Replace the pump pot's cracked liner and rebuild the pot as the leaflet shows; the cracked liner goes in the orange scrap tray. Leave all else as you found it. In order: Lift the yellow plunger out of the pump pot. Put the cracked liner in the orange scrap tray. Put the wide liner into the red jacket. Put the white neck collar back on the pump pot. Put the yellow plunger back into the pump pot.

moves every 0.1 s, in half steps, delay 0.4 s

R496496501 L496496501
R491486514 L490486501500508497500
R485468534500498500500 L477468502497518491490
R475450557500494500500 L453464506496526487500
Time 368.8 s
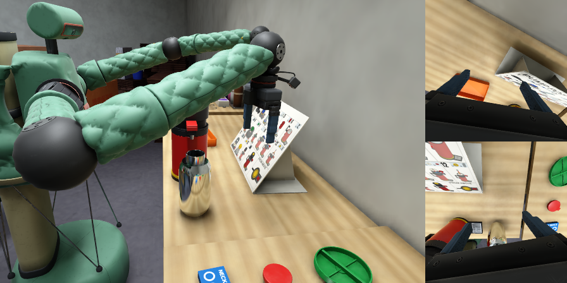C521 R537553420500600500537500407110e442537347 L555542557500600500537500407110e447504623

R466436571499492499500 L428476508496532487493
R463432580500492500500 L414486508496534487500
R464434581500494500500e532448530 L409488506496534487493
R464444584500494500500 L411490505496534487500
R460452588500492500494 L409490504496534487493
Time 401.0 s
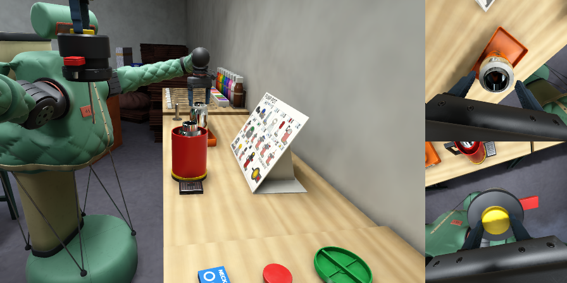C521 R417492439500600500514500401054e363493341 L490568562500600500421500438087e461531683

hold
hold
hold
hold
hold
L499476501
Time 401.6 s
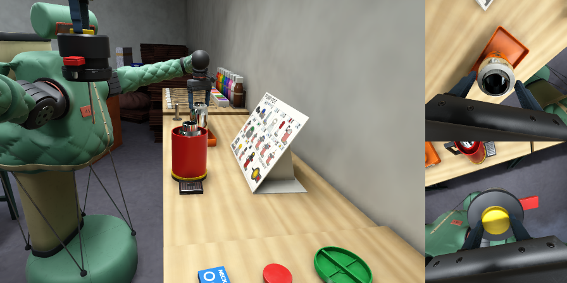C521 R417492439500600500514500401054e363493341 L490569562500600500421500438076e461531683

L497454500
L497440489
L496440473e525468468
L497458439e548466443
L495478405e570470417
L493492388e577474401
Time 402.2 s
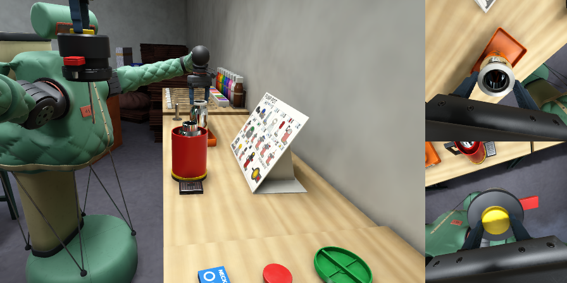C521 R417492439500600500514500401054e363493341 L490561561500600500421500438075e462528681

L494492387e573474394
L493490391e565476397
L491490389e562480391
L492492394e553480391
L494490392
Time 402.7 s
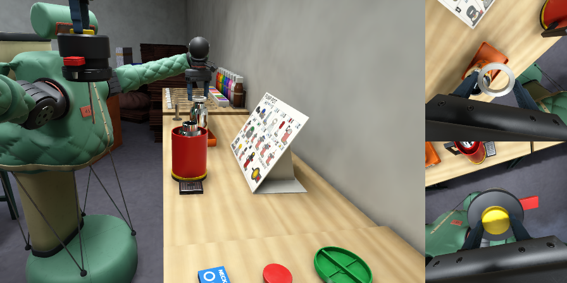C521 R417492439500600500514500401054e363493341 L490555537500600501421500438075e478519660

L494492392
L494492390e539488385
L494494390e532484386
L492494394e525486387
L492494394e521492389
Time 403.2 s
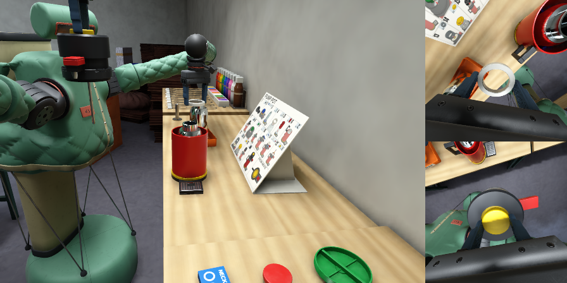C521 R417492439500600500514500401054e363493341 L488553506500600501421500438075e492513631

L494494398e517496390
L495494416
L496496438
L496496467
hold
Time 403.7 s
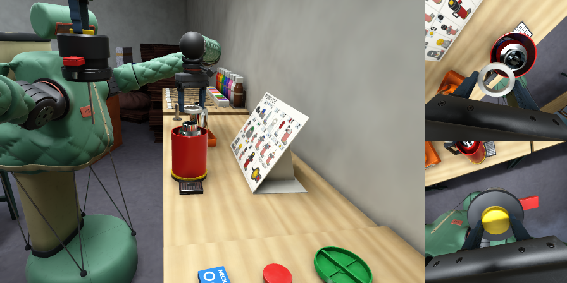C521 R417492439500600500514500401054e363492341 L487553476500600501421500438075e498508601

hold
hold
hold
L499514501
L499532501
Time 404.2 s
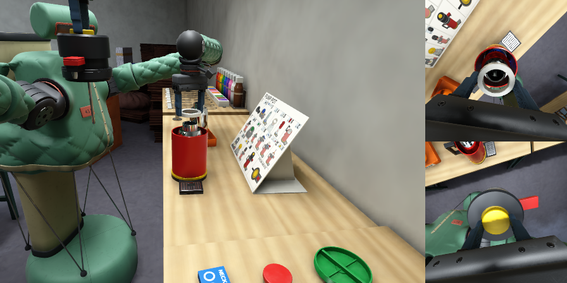C521 R417492439500600500514500401054e363492341 L487552467500600500421500438075e499508592

L500536503
L500530503
L499526501
L496522501e503510492
L497520503
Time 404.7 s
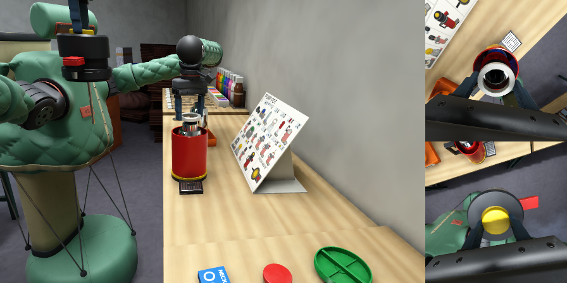C521 R417492439500600500514500401054e363492341 L487558467500600500421500438075e500511592

L498518504500500500517
L500512503
L499502501
hold
hold
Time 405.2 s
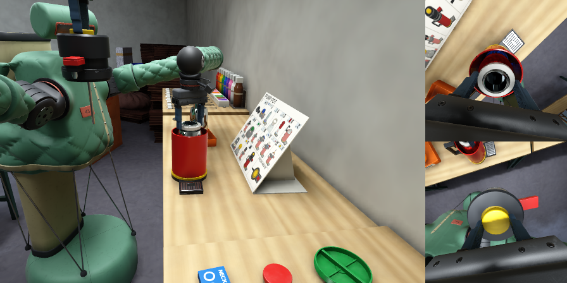C521 R417492439500600500514500401054e363492341 L487565467500600500421500438075e501514592

hold
R525494515 L498474504499500499500
R555494525 L498450510497502497500
R580496537e556466524 L497440528492508497500
R597496543e566462531 L493444545487514495500
R599494546e574464534 L492464563482520493500
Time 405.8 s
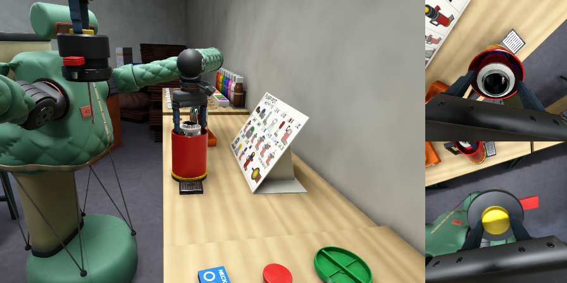C521 R417492439500600500514500401054e365491342 L487565467500600500421500438092e501513592

R601494545e577468537 L490482571480524491500
R604496545e580470540 L488490575478526491500
R604496542e580472543 L487492573478526491500
R601496542e578474544 L489490572478524491500
R601496542e581478550 L486492572478526491500
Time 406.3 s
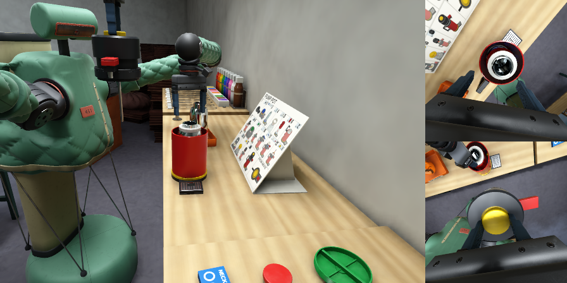C521 R441492449500600500514500401054e382480351 L486553477504599489414498449092e498513611

R602494543e582480554 L487492573478526491500
R598494542e578484553 L489492572479524492500
R581496536e568488545 L489490563482520493500
R559496527e552492536 L489494549486516494500
R528494512 L492496527492510497500
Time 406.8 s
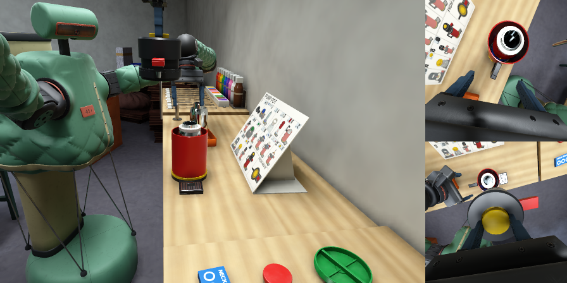C521 R470492460500600500514500401054e402472364 L483552497508594466404498472092e491525641

R507494502
hold
hold
hold
hold
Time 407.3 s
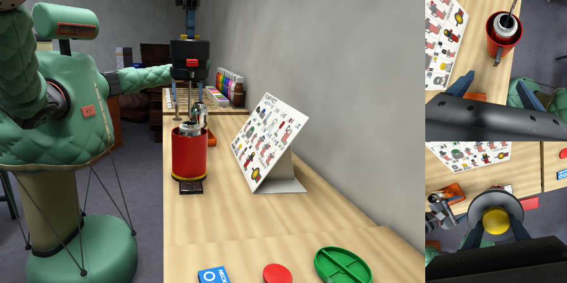C521 R487492468500600499514500401054e411470371 L481551510506588453401500486092e483532657

R499494501 L499496499
R499494499
hold
hold
hold
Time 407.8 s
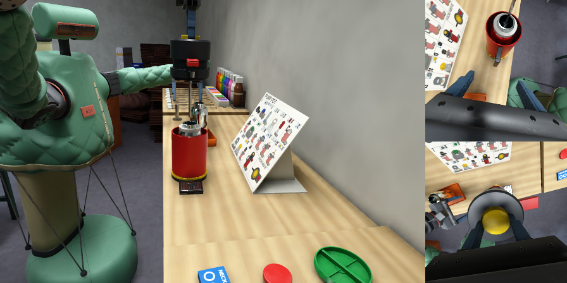C521 R487492467500600500514500401054e412470372 L481550510506588453401500486092e483532656

R497518500
R496546498
R497568497e512530483
R499578499e512530483
R497582500e515534483 L497498500
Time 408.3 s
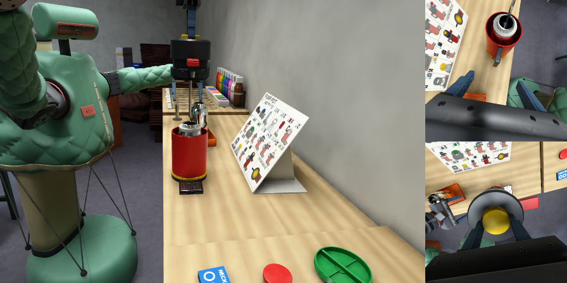C521 R487494467500600500514500401054e412471371 L481550509506588453401500486092e483532656

R496584501e519536485
R497580500e517534486
R497570500e517530489
R496550501e516524493
R497532503e514516497
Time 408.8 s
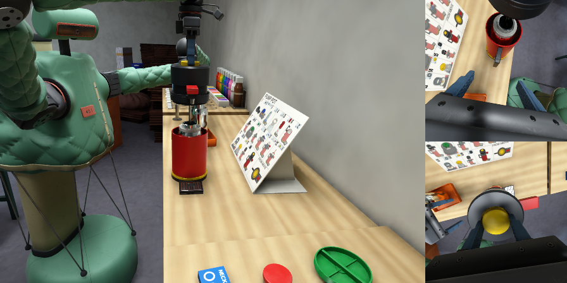C521 R487516467500600500514500401054e413479366 L481551509506588453401500486092e483532656

R499524501
R499522501
R497520500
R497518500
R497510500
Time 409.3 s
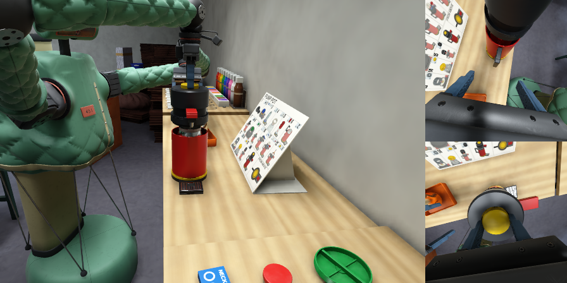C521 R487531467500600500514500401054e415484363 L481550509506588453401500486092e483532656

hold
hold
R499496501
R501500501
R501504501
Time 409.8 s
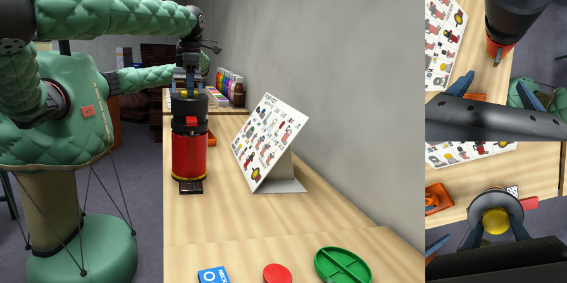C521 R487536467500600500514500401054e416486362 L481551509506588453401500486092e483532656

R499506501
R496508501e507504502
R496510501500500500512e507504502
R499506501
hold
hold
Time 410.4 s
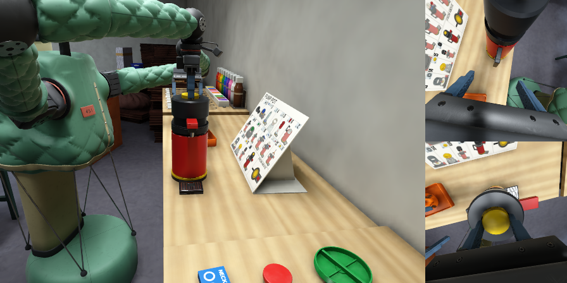C521 R487538467500600500514500401054e416487362 L481551509506588453401500486092e483532656

hold
R496494501
R496490501500500500460
R497490503500500500460
R499494501500500500460
R499496501500500500460
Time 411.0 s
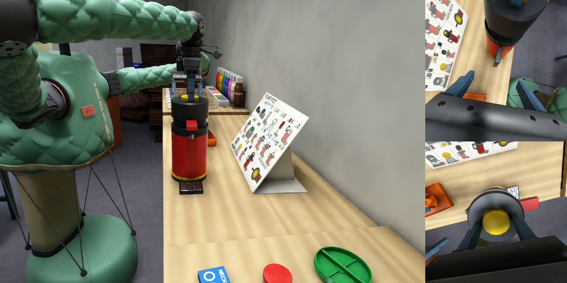C521 R487539467500600500514500401066e417487362 L481551509506588453401500486092e483532656

R497500500501500499490
R497510500501500499490
R497520500500500500490
R499532501
R497542500
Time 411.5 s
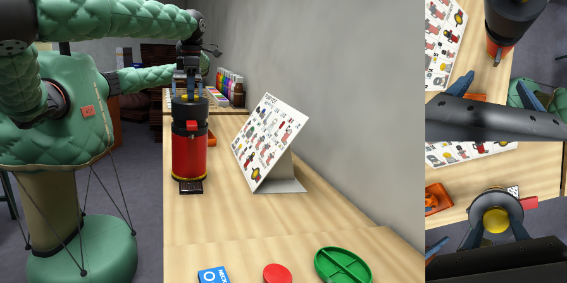C521 R487538467500600500514500401054e416487362 L481551509506588453401500486092e483532656

R499542499e511514500
R499534499e510510502
R499516499
R499500499
R497486500
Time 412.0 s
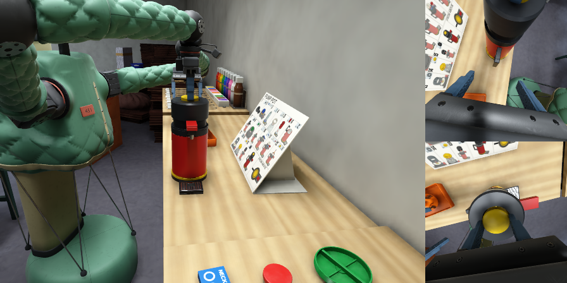C521 R487540467501600500514500401055e417488362 L481550509506588453401500486092e483532656

R496472501
R494472503
hold
hold
hold
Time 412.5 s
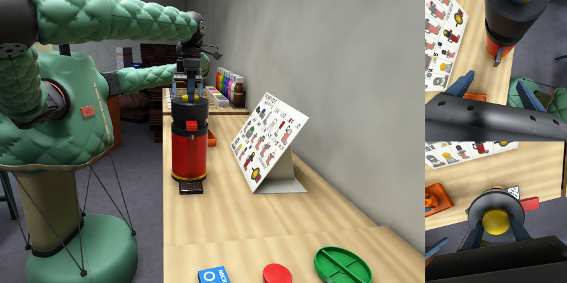C521 R487539467500600500514500401055e417487362 L482551509506588453401500486092e483532656

hold
R500500500
R497508500
R496508501e508502503
R496504501499502501529
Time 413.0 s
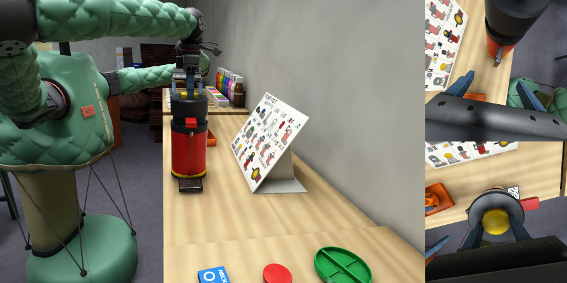C521 R487537467500600500514500401055e416487362 L481550509506588453401500486092e483532656

hold
R497502500500500500500
hold
R499494499
R497472500
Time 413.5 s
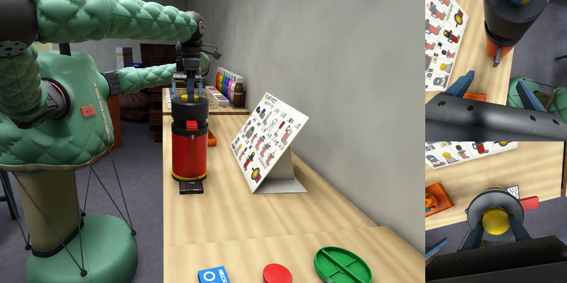C521 R487540467500600500514500401067e417487362 L481550509506588453401500486092e483532656

R499446501
R497426503e498476516
R497416503e495470518
R497422503e500476517
R497442500e504484513
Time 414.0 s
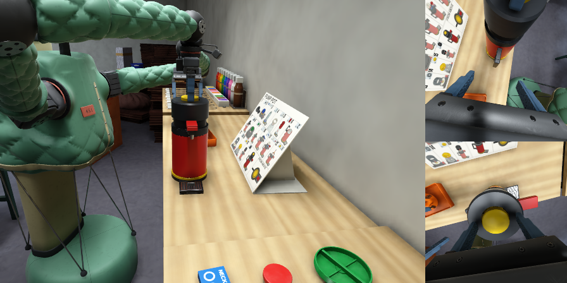C521 R487536467500600500514500401084e416486363 L481551509506588453401500486092e483532656

R499466499
hold
R499498501
hold
hold
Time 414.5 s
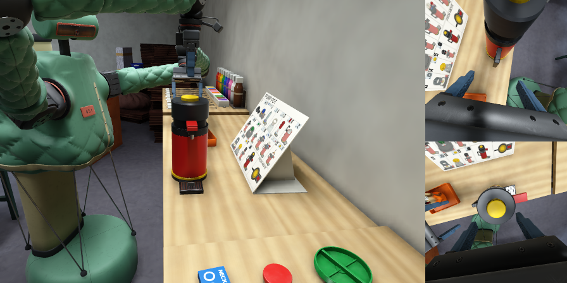C521 R486518467500600500514500401084e413479365 L481550509506588453401500486092e483532656

hold
hold
hold
hold
hold
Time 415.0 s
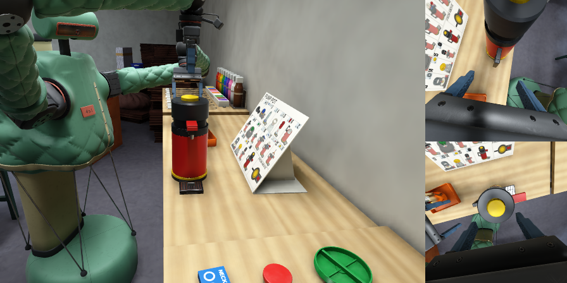C521 R487517467500600500514500401084e413479366 L481551509506588453401500486092e483532656

hold
hold
hold
hold
hold
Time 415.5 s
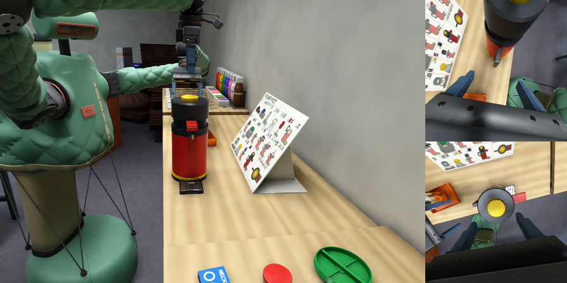C521 R487517467500600500514500401084e413479366 L481551509506588453401500486092e483532656

done
